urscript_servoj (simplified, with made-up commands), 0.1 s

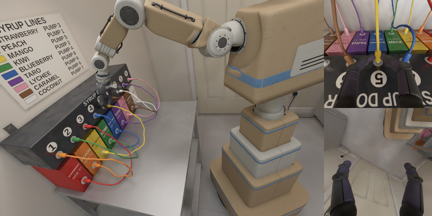R joints -14 138 25 135 -55 32 73, 271 -346 285, 0 0 -100, 0 100 0, 126, tips 0 -74 146, 0 74 147. L joints -9 129 -47 82 -26 26 69, 236 769 241, 14 30 -94, -88 47 2, 9, tips 0 13 146, 0 -12 146. Torso joints 537. Base. Camera -477 569 609, 82 -8 -57, -25 -94 -22
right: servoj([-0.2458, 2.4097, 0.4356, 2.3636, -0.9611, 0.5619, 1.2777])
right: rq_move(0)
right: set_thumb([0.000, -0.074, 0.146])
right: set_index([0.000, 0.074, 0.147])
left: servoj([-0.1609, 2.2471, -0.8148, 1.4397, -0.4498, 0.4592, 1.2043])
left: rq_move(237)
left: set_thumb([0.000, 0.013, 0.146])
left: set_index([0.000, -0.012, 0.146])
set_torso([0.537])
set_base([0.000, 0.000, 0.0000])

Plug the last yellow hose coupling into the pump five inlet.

right: servoj([-0.2478, 2.4115, 0.4367, 2.3622, -0.9603, 0.5625, 1.2784])
left: servoj([-0.1843, 2.2366, -0.7994, 1.4044, -0.4480, 0.4679, 1.1997])
left: rq_move(255)
left: set_thumb([0.000, -0.008, 0.136])
left: set_index([0.000, 0.018, 0.129])
